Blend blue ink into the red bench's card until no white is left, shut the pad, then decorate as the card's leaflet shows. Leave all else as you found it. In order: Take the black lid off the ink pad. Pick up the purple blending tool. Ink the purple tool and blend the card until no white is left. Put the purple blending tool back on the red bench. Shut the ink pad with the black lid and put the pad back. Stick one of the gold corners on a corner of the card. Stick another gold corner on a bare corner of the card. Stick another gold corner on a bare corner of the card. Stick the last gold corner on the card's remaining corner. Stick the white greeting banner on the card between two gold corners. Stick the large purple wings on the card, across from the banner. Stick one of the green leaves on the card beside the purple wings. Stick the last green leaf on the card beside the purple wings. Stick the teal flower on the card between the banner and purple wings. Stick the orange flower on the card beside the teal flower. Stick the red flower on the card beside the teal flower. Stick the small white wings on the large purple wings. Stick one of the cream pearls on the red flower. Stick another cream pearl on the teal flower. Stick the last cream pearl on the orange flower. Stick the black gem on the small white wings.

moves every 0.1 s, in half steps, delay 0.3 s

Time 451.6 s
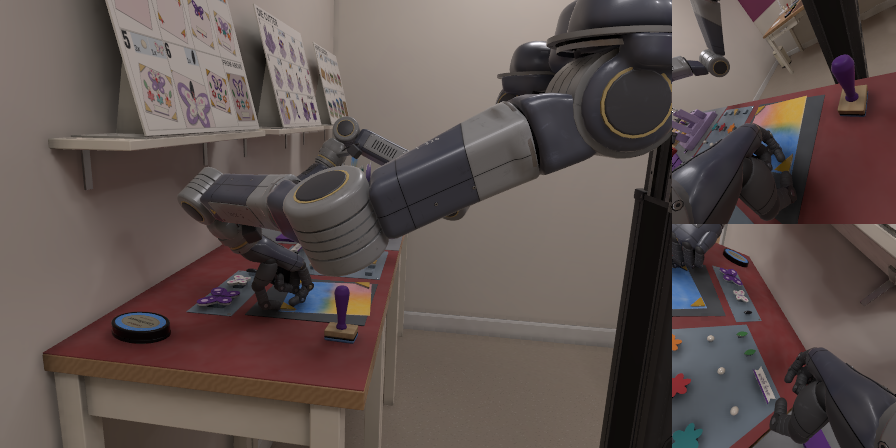C511 R482553544500600499408500461012t517528607i517567608m506543574r490540566l479539559e570536534 L476572448503600502414504449007t517469607i518439608m506455563r490457556l478458551e497518378

L489498488487500521500m500500506r500501504l501502506
L490504491491500516500m500500506r501502504
L495506494496500507500i500501500r500502503l500500502
L501508498r500501503l500500502
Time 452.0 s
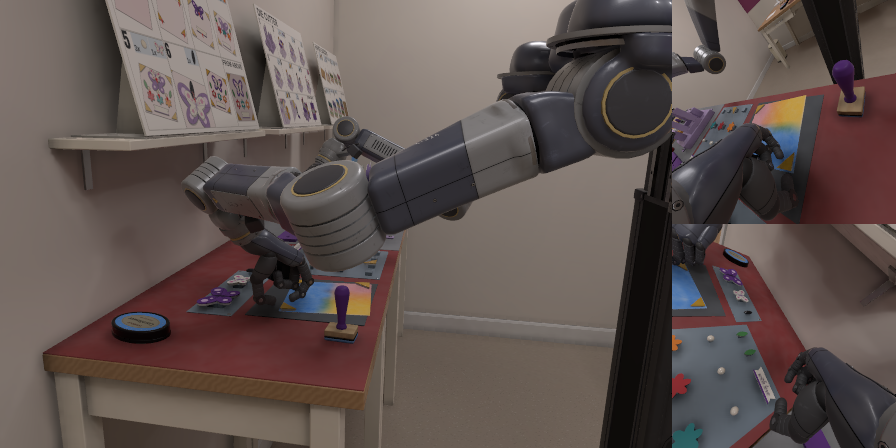C511 R482553544500600499408500461012t517528607i517567608m506543574r490540566l479539559e570536534 L475570447496600498414495449013t517473607i517433608m506456568r490459559l478458554e496516376

L502506499
hold
L501504496i500499500r500499501l501501501
Lr500499501
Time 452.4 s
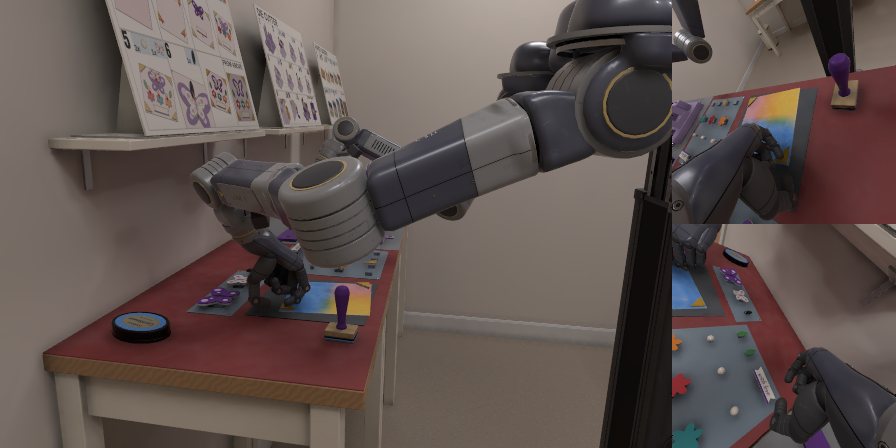C511 R482553544500600499408500461012t517528607i517567608m506543574r490540566l479539559e570536534 L473571446488599493415486449013t517473607i517434608m506457574r490461564l478460558e496515376

Lr500499501
L501500496
L503486497
L506472502499496502500i499499502
L522460525500482500500i500500501e496488499
L541460552503464497500e498494501
